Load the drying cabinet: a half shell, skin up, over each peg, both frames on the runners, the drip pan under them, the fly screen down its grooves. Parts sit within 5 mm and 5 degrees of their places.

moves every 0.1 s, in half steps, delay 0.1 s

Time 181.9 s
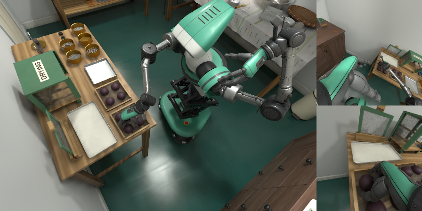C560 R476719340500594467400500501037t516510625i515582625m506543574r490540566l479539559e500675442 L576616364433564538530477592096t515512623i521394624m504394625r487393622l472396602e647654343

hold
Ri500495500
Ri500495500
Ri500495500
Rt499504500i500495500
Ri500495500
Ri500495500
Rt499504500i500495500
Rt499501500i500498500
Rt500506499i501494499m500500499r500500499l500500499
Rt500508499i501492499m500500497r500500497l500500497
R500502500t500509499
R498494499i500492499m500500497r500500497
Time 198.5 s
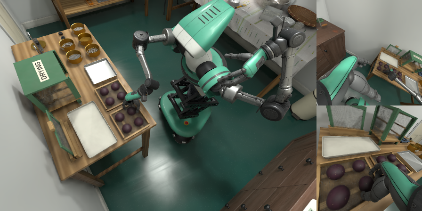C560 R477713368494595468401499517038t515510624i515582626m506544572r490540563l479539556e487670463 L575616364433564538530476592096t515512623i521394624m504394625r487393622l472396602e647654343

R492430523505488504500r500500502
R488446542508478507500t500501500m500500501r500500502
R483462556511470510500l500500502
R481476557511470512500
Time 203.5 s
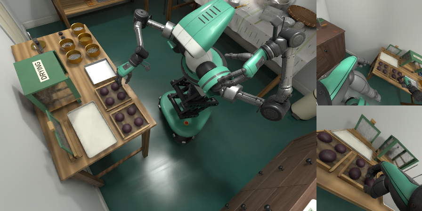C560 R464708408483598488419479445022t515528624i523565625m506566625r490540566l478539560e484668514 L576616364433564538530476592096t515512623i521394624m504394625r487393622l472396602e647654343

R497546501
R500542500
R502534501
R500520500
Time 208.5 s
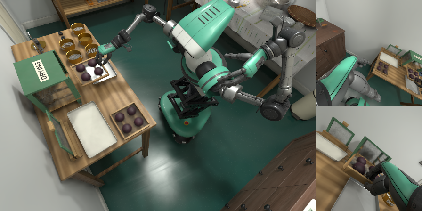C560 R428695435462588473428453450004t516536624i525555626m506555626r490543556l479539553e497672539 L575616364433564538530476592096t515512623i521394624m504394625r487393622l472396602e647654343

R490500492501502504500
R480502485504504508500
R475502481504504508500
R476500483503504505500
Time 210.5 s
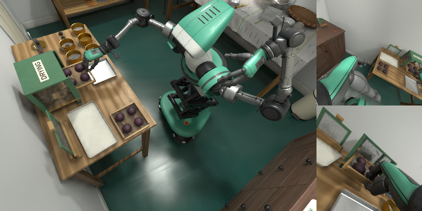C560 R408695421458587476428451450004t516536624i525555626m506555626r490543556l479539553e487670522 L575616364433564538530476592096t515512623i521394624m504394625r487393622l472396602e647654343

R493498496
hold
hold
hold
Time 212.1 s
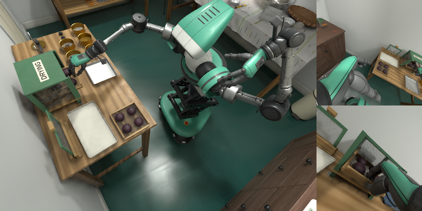C560 R395695412457587476428451451004t516536624i525555626m505555626r490543556l479539553e482669506 L575616364433564538530477592096t515512623i521394624m504394625r487393622l472396602e647654343

hold
R488498492
R475498481
R466498476501500503500
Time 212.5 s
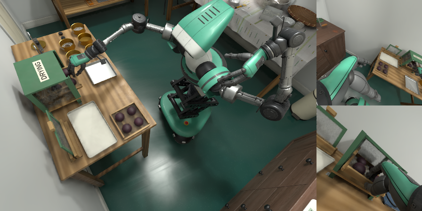C560 R393695410458587476428451451004t516536624i525555626m505555626r490543556l479539553e481669502 L575616364433564538530477592096t515512623i521394624m504394625r487393622l472396602e647654343

R466498476
R465496478
R467496478
R476500483
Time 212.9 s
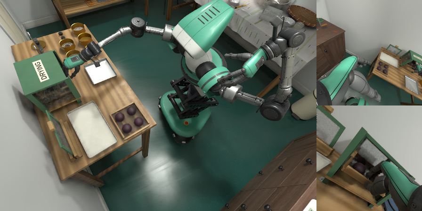C560 R385695405457587477428451450004t516536624i525555626m505555626r490543556l479539553e481670492 L575616364433564538530477592096t515512623i521394624m504394625r487393622l472396602e647654343

R487504489500500500500
R493504496501500498500
R498502499501500498500
hold
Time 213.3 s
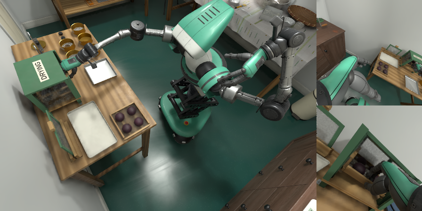C560 R384697404459588477428453450004t516536624i525555626m505555626r490543556l479539553e481671488 L575616364433564538530476592096t515512623i521394624m504394625r487393622l472396602e647654343

hold
hold
R500500500500500500500t502512496i498492497m500492495l500499501
Rt501504499i499497499m500497499l500500501
Rt500499500i500501500m500501500l500501500
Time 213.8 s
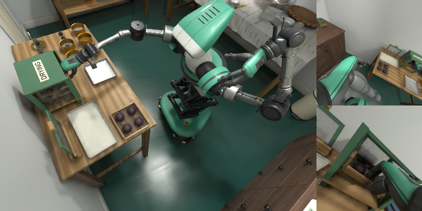C560 R384697404459588478427453450006t516535624i525556626m506556627r490543556l478539554e481671488 L575616364433564538530476592096t515512623i521394624m504394625r487393622l472396602e647654343

Rt500499500i500501500m500501500l500501500
Rt500498500i500502500m500502500
Rt500498500i500502500m500502500
Rt500494500i500507499m499507499r500499501l501500501
Rt500492500i499509499m500508499r500500503l501500503
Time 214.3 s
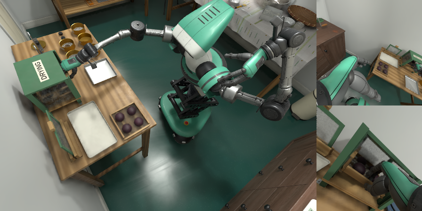C560 R384697404459588477428453450012t515532624i525559626m506559626r490543556l478539554e481671488 L575616364433564538530476592096t515512623i521394624m504394625r487393622l472396602e647654343

Rt500495500i499507499r500499505l501500504
Rt500499500m501503500r500496505
R500496500r500498506l500500503
R501480503
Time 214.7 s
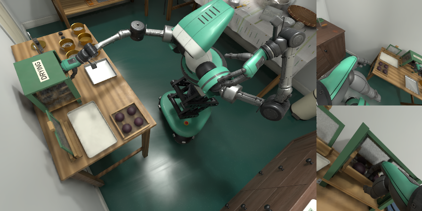C560 R384697404459588477427453450023t515528624i524566625m506566626r490540562l479539558e481671488 L575616364433564538530476592096t515512623i521394624m504394625r487393622l472396602e647654343

R507462504r500501503
R529462520r500500502
R555474531
R580488533501500498500i500499500l500500501
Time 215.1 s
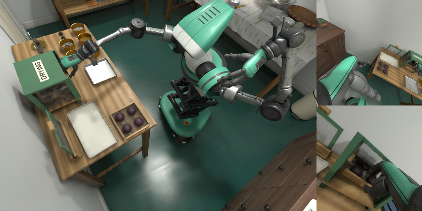C560 R389691407458588478428453450023t515528624i524566625m506566626r490540566l478539559e481668496 L575616364433564538530476592096t515512623i521394624m504394625r487393622l472396602e647654343

R594498517501500496500
R601508488504500493500e512482546
R606516462505500491500
R607518447505498491500l501500500
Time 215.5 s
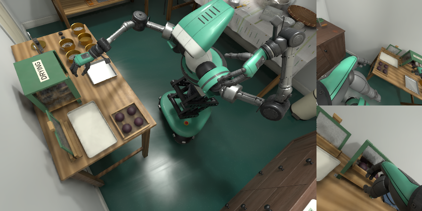C560 R411692406462590479426457449022t515528624i524565625m506566626r490540566l478539560e483665506 L576616364433564538530476592096t515512623i521394624m504394625r487393622l472396602e647654343

R607520446503498491500
R605518447503500491500
R605518447503500491500
R603516446503500491500
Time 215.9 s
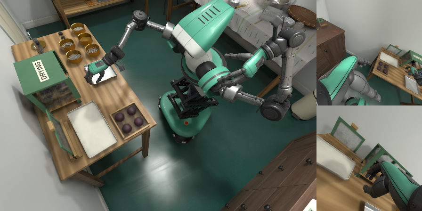C560 R429696397466592481424461448022t515528624i524565625m506566626r490540566l479539560e483663503 L575616364433564538530476592096t515512623i521394624m504394625r487393622l472396602e647654343

R603516446505498491500
R605518447505498491500
R605518447505500491500
R603518446503500492500
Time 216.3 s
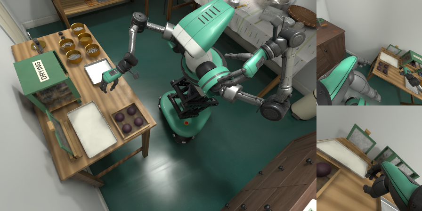C560 R453700385472595484422468447022t515528624i524565625m506566626r490540566l479539560e482662494 L575616364433564538530477592096t515512623i521394624m504394625r487393622l472396602e647654343

R603518446503500492500e505484441
R604518449503498491500
R604516449505498491500
R605520447505500491500
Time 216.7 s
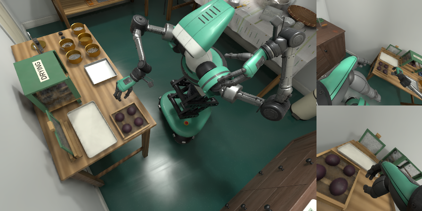C560 R471703377477596486421473445022t515528624i524565625m506566626r490540566l479539560e484659482 L576616364433564538530477592096t515512623i521394624m504394625r487393622l472396602e647654343

R603520446503500492500
R600518449503500492500
R589514454503500492500
R558508471
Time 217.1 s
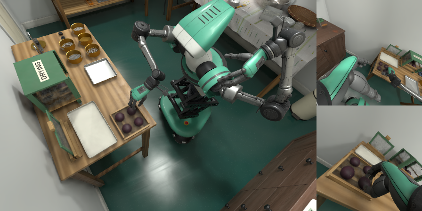C560 R491707367482598488419478445022t515528624i524565625m506566626r490540566l479539560e488659466 L575616364433564538530477592096t515512623i521394624m504394625r487393622l472396602e647654343

hold
hold
hold
hold
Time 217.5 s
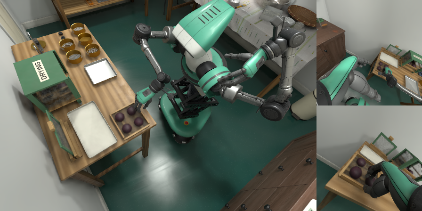C560 R494708365482598488419479445022t515528624i524565625m506566626r490540566l479539560e489659464 L575616364433564538530477592096t515512623i521394624m504394625r487393622l472396602e647654343

R498516499
R498534499
R497544501
R497540501
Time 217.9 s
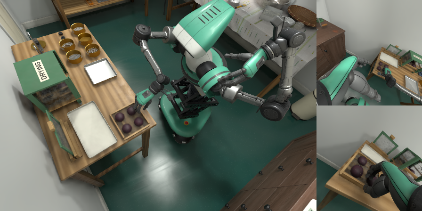C560 R494713365483598488419479445022t515528624i524565625m506566626r490540566l479539560e488661464 L575616364433564538530476592096t515512623i521394624m504394625r487393622l472396602e647654343

R497536501
R500530500
R500520500
hold
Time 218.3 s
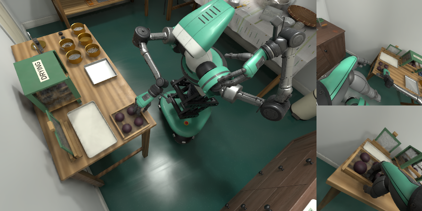C560 R493719365483598488419479445022t515528624i524565625m506566626r490540566l479539560e488664463 L575616364433564538530476592096t515512623i521394624m504394625r487393622l472396602e647654343

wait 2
Rt500503501i500496501m500494500
hold
Rt500504500i500495500m500494499
Rt500506500i500493500m500494500
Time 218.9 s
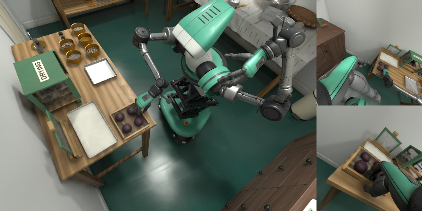C560 R493719365483598488419479445016t515531625i524562626m506561626r490540566l479539560e488664463 L576616364433564538530476592096t515512623i521394624m504394625r487393622l472396602e647654343

Rt499506500i500493500m500495500
Ri500494500m500495500
Rt500500499i500493499m500494499
Rt500505499i499496499m500498499
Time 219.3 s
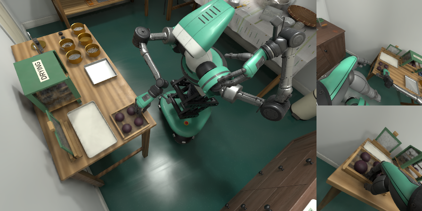C560 R493719365483598488419479445006t515535625i524555626m506556626r490540566l479539560e488664463 L576616364433564538530476592096t515512623i521394624m504394625r487393622l472396602e647654343

Rt501514495i498493497m500495497r500500498l500500498
R502500501t502523492i497492496m499493496r500500497
R502498501496500507500t503524490i498490495m499491495l501500497
R503494503487500519500t503523491r500500497
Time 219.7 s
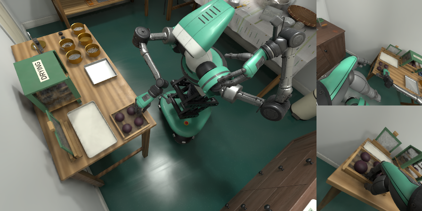C560 R493719365482598488419479445003t515536624i523554626m506555625r490540564l479539558e488664463 L575616364433564538530476592096t515512623i521394624m504394625r487393622l472396602e647654343

R505490504482500528500i498489496r500500497l501501497
R507486504478500533500t502521492i497488495m499490495
R507470504482500528500m499489494r500500497l500500498
R504448501l500500498
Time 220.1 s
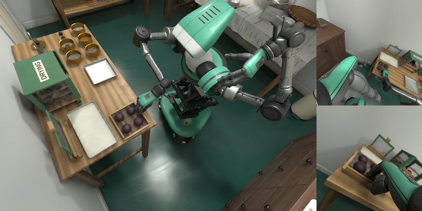C560 R493717366465591476425458449003t515537624i525555626m506556626r490540561l479540555e489662463 L575616364433564538530476592096t515512623i521394624m504394625r487393622l472396602e647654343

R496428507496500505500m500487493r500501497l500500498
R482422521
R465432541t504520493r500501498l500501498
R447448558
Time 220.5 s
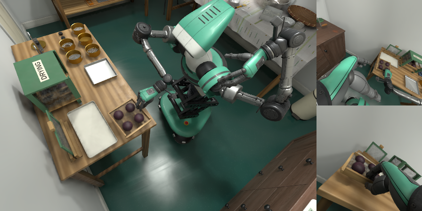C560 R491704368462589474427454450003t514538624i525555626m508557626r490541558l479540553e488656470 L576616364433564538530476592096t515512623i521394624m504394625r487393622l472396602e647654343

R436466569r499501498
R432472576
R432474576t504520492m497486492r499501499l500501499
R432472576497500501500
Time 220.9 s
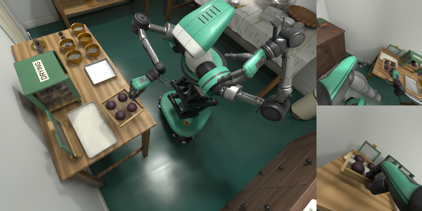C560 R477696383462589474427454450003t514537624i525554626m507557626r490542556l478541551e484655489 L575616364433564538530476592096t515512623i521394624m504394625r487393622l472396602e647654343

R432474576
R432474576
R432474576499500502500
R432472576
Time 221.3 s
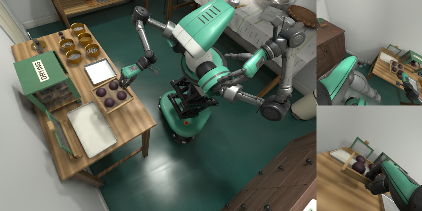C560 R465692396462588473427453450003t514537624i525555626m505557626r490542556l478542551e486657509 L575616364433564538530476592096t515512623i521394624m504394625r487393622l472396602e647654343

R432472576t505520493i496487495r500501500
R432472576
R432474576
R432474576e531514565
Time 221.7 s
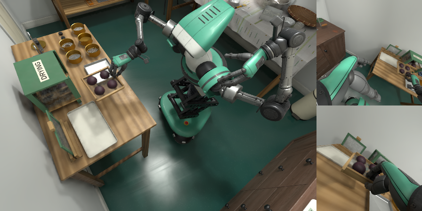C560 R451687411461588473427453450004t515538624i524556626m505556626r490543556l478542551e490661525 L575616364433564538530476592096t515512623i521394624m504394625r487393622l472396602e647654343

R432472576e531510557
R432472576
R433474574
R436474571
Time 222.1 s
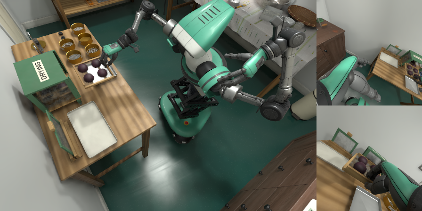C560 R437682426462588473427453450004t515537624i523556626m505556626r490543556l478542551e496663535 L575616364433564538530476592096t515512623i521394624m504394625r487393622l472396602e647654343

R450478555
R475486530
hold
R503498499
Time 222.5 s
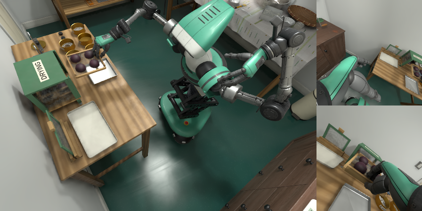C560 R428679435461588473427453450003t515537624i523556626m505555626r490543556l478542551e498665538 L575616364433564538530476592096t515512623i521394624m504394625r487393622l472396602e647654343

hold
Rt503519493i497485494l501499502
Rt502516494i498488495
R500498500499498502500l501499502
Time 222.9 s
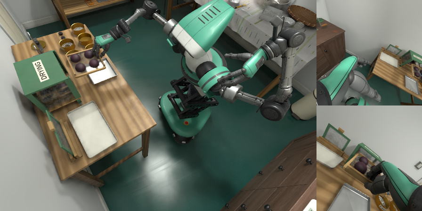C560 R428679435461588473427453450003t515537624i523556626m505555626r490543556l478541551e498665538 L575616364433564538530476592096t515512623i521394624m504394625r487393622l472396602e647654343

Rl501499502
Rt503517494i498489496l501498501
R502498501
hold
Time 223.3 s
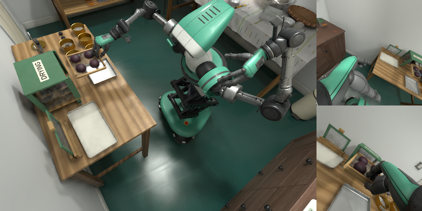C560 R428679435461588473428453450004t515537624i524556626m505555626r490543556l479539553e498665538 L575616364433564538530476592096t515512623i521394624m504394625r487393622l472396602e647654343

hold
hold
hold
R490500492500496500500
R479502487503494499500
